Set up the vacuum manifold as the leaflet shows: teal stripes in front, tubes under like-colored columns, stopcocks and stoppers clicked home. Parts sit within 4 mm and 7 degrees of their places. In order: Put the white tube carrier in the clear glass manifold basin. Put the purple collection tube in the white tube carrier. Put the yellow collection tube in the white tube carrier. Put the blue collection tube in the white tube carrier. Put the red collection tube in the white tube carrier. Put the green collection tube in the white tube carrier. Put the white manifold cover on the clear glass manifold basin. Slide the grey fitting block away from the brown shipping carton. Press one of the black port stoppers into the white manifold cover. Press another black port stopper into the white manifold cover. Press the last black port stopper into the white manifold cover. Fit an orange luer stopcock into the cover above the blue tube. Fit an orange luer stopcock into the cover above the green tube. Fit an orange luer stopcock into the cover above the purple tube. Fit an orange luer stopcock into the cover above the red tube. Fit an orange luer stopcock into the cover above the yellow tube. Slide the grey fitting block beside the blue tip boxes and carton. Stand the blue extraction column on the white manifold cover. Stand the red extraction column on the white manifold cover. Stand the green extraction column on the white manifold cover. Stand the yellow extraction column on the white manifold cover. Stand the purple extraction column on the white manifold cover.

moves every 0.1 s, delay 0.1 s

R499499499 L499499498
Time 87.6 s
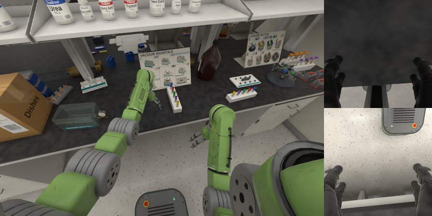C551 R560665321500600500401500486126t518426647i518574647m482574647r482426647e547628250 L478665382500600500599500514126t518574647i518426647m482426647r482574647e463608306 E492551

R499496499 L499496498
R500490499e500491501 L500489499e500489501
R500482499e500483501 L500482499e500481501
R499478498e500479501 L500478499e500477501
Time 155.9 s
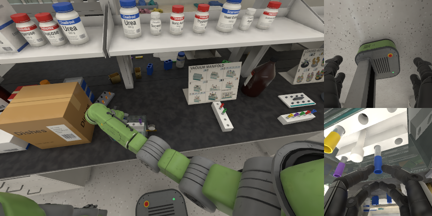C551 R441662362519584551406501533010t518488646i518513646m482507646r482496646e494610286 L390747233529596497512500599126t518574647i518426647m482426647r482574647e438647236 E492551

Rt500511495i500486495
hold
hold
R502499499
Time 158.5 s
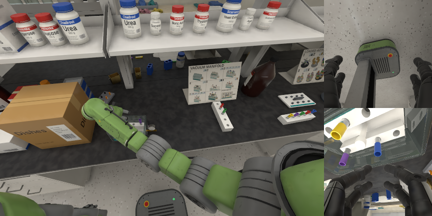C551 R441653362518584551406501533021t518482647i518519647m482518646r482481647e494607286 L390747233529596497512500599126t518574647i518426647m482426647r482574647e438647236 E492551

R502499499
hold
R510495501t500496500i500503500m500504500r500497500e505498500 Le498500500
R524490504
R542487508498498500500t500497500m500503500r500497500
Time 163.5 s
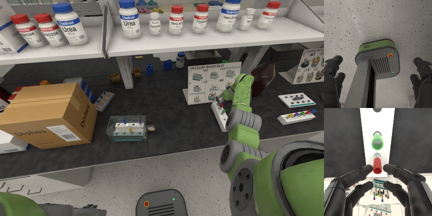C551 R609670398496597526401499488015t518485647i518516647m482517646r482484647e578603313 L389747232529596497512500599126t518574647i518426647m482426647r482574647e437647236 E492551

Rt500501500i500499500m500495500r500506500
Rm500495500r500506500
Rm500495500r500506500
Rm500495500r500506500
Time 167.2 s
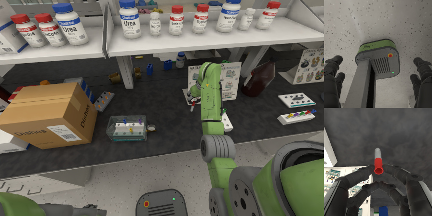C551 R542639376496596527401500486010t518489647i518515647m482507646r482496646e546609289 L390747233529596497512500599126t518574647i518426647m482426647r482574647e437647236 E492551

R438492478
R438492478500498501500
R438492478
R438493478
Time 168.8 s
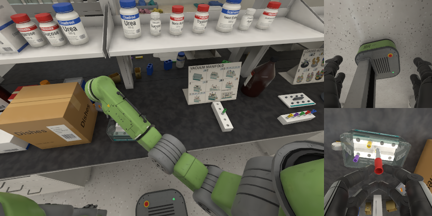C551 R439633342494596526402499482010t518489647i518515647m482507646r482496646e501601284 L390747233529596497512500599126t518574647i518426647m482426647r482574647e438647236 E492551

R463509486e479496498
R480506492 Le499499500
hold
hold
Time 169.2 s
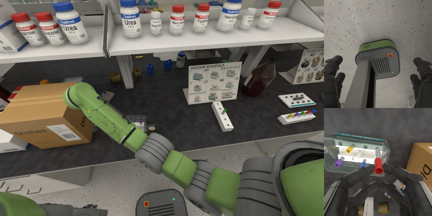C551 R429635338494596526402499482010t518489647i518515647m482507646r482496646e495599283 L390747233529596497512500599126t518574647i518426647m482426647r482574647e439648236 E492551

hold
hold
hold
R501500500
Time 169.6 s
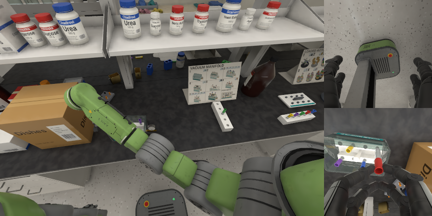C551 R429636339493596526402498482010t518489647i518515647m482507646r482496646e495599283 L390747233529596497512500599126t518574647i518426647m482426647r482574647e438647236 E492551

R502500500
hold
hold
hold
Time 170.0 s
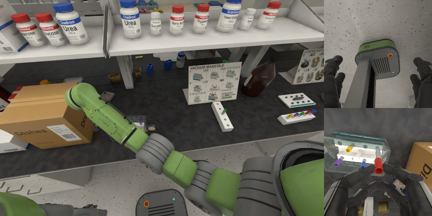C551 R429636339493596526402498481010t518489647i518515647m482507646r482496646e496599283 L390747233529596497512500599126t518574647i518426647m482426647r482574647e438647236 E492551

hold
R499505512
R497513523501500500500
R497523520
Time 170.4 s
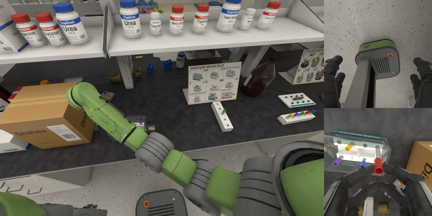C551 R428638344493596526402498482010t518489647i518515647m482507646r482496646e494599286 L390747233529596497512500599126t518574647i518426647m482426647r482574647e438648237 E492551

R499530509
R501534502
R502532499
R502524498
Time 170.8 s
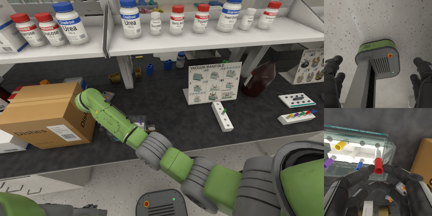C551 R428652346494596526402499482010t518489647i518515647m482507646r482496646e495605286 L390747233529596497512500599126t518574647i518426647m482426647r482574647e439647236 E492551

R502515498
R501511499
R501510499
R502509499
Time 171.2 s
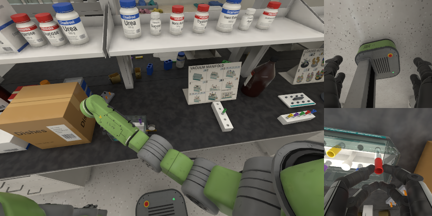C551 R428658346493596527402498481010t518489647i518515647m482507646r482496646e495607286 L390747233529596497512500599126t518574647i518426647m482426647r482574647e438647236 E492551

R502508499
R501507499
R501506499
R502504499
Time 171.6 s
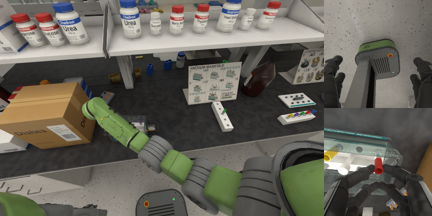C551 R428661346493596526402498481010t518489647i518515647m482507646r482496646e495609286 L390747233529596497512500599126t518574647i518426647m482426647r482574647e438647236 E492551

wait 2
R501499499
Rt500508496i500486494m500489494r500512494
Rt500503499i500495498m500496498r500504498
Rt500499500i500501500m500501500r500499500
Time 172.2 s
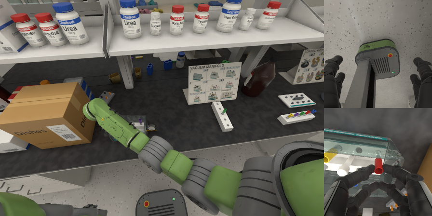C551 R428662346493596527402498481011t518488647i518515647m482507646r482495646e496609286 L390747233529596497512500599126t518574647i518426647m482426647r482574647e438647236 E492551

Rt500499500m500501500
Rt500498500i500502500m500502500r500498500
Rt500498500i500502500m500502500r500498500
Rt500495500i500505500m500507500r500493500
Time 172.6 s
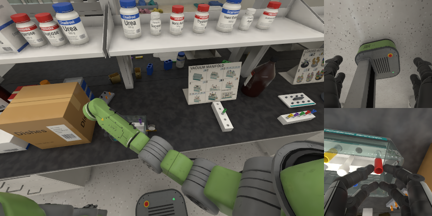C551 R428662346493596527402498481016t518486647i518517647m482509646r482493646e496609286 L390747233529596497512500599126t518574647i518426647m482426647r482574647e438647236 E492551

Rm500509500r500489500
Ri500502499
Ri500499500
Ri500499500
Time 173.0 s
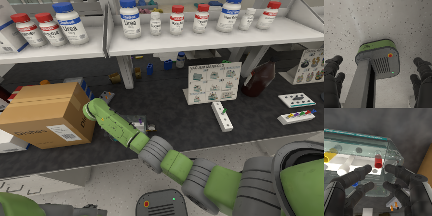C551 R428662346493596527402498481023t518481647i518520647m482518646r482483646e496609286 L390747233529596497512500599126t518574647i518426647m482426647r482574647e438647236 E492551

R501497499i500498500
R501494499
R501489499
R502486499
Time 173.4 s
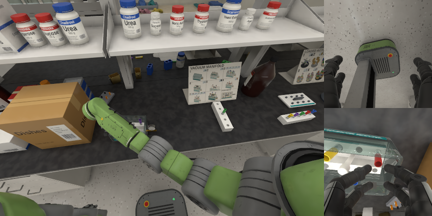C551 R428660346493596527402498481021t518481647i518519647m482518646r482482646e496608286 L390747233529596497512500599126t518574647i518426647m482426647r482574647e438647236 E492551

R502484499
R501485499
R501490499
hold
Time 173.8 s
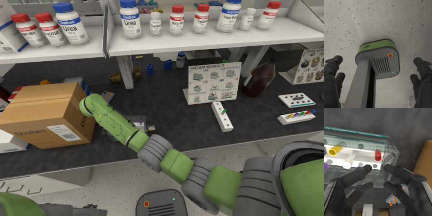C551 R428654346493596527402498481021t518481647i518519647m482518646r482482646e495606286 L390747233529596497512500599126t518574647i518426647m482426647r482574647e438648236 E492551

hold
hold
R517493503t500497499i500503500m500504500r500496500
R534487507
R551486511499498500500t500497500i500503500
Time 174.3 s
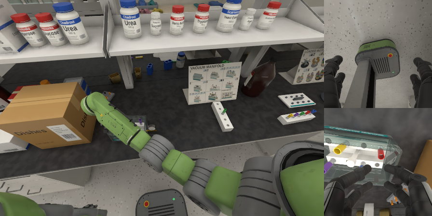C551 R434652348493596527402498481025t518479646i518520647m482521646r482480646e500608286 L390747233529596497512500599126t518574647i518426647m482426647r482574647e439647236 E492551

R561488513497497499500
R568491515496497499500
R569494515496497498500
R568497515497496498500
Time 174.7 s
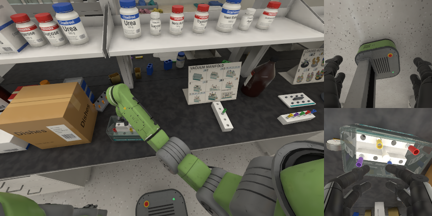C551 R460648353492597522403497477028t518478647i518522647m482522646r482478646e514613286 L390747233529596497512500599126t518574647i518426647m482426647r482574647e438647236 E492551

R567498515497496498500e532499499 Le500500500
R568498515496497498500
R569499514496497498500
R570500515497497498500
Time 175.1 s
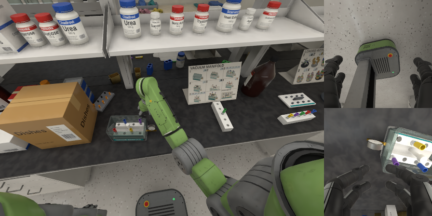C551 R487647359492598517404497472028t518478647i518522647m482522646r482478646e528613285 L390747233529596497512500599126t518574647i518426647m482426647r482574647e438647236 E492551

R570501515497496497500
R569501515497496497500
R569502515497497498500
R569503515497497498500
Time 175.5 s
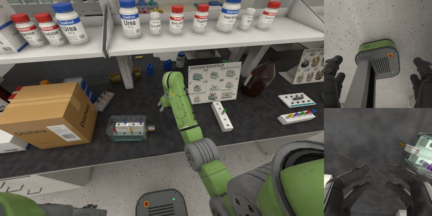C551 R515648366493599513406498467028t518478647i518522647m482522646r482478646e538611287 L390747233529596497512500599126t518574647i518426647m482426647r482574647e438647236 E492551

R569503515497497498500
R568503515497497498500e522489515
R568504515497497498500e522487516 Le498498500
R568505514497496497500
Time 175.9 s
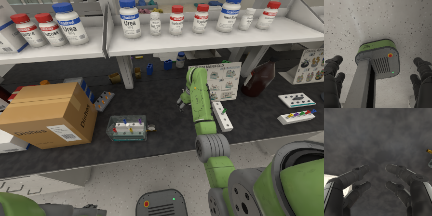C551 R543650372495600508407498463028t518478647i518522647m482522646r482478646e547608293 L390748233529596497512500599126t518574647i518426647m482426647r482574647e437647236 E492551

R568506514498496497500
R568506515498497498500
R567507515498497498500
R567508515498497498500
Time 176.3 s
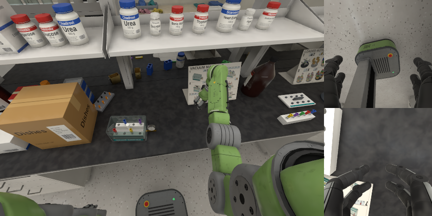C551 R571653378496600503409498458028t518478647i518522647m482522646r482478646e558603302 L390747233529596497512500599126t518574647i518426647m482426647r482574647e437647236 E492551

R567509514498497497500
R566511514499498497500
R562513514499498498500
R553515512
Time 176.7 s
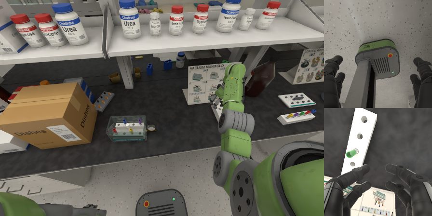C551 R598658384498600499411498455028t518478647i518522647m482522646r482478646e571597312 L389747232529596497512500599126t518574647i518426647m482426647r482574647e437647236 E492551

R541515509
R523510504e512501506
hold
hold
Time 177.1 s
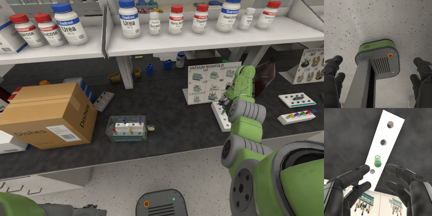C551 R609662386499600499411498454028t518478647i518522647m482522646r482478646e577594316 L389746232529596497512500599126t518574647i518426647m482426647r482574647e437647236 E492551

R498498499501500499500
hold
R499501500
R499508500
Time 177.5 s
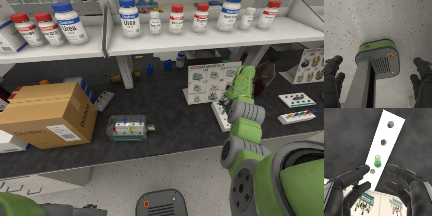C551 R609662387499600500411499454028t518478647i518522647m482522646r482478646e577595316 L390747233529596497512500599126t518574647i518426647m482426647r482574647e438648236 E492551

R498515500501500499500
R498517499
R499514499t500503500i500497500m500498500r500502500
R500509499t500505500i500495500m500496500r500504500
